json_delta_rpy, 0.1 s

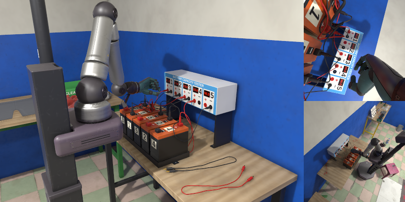R 483 157 1134, 78 -56 -27, 62 77 18, 8, tips 18 30 107, 18 63 108, 7 44 74, -10 40 66, -21 39 60. Base. Camera -217 -892 1502, 49 81 -32, 85 -53 -2

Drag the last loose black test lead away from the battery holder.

{"arm": {"position": {"x": 5.3, "y": -15.9, "z": 13.7}, "rotation": {"roll": 2.7, "pitch": 1.9, "yaw": -3.2}}}
